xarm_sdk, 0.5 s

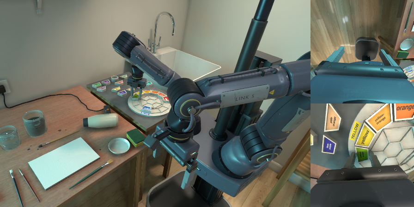R 89 -556 40, 0 0 -100, -63 78 0, 44. L 427 126 278, 0 0 -100, 0 -100 0, 110. Base. Camera 715 363 720, -55 -63 -55, -79 60 10
right.set_servo_cartesian([88.7, -555.8, 39.7, 180.0, -0.1, -140.8])
right.set_gripper_position(337)
left.set_servo_cartesian([427.4, 126.0, 278.5, -180.0, 0.1, 0.0])
left.set_gripper_position(850)
base.move(0.0, 0.0, 0.0)

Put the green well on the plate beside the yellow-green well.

right.set_servo_cartesian([109.2, -592.9, 63.8, 180.7, 0.0, -145.2])
right.set_gripper_position(383)
left.set_servo_cartesian([427.5, 126.2, 278.4, -180.0, 0.0, 0.0])
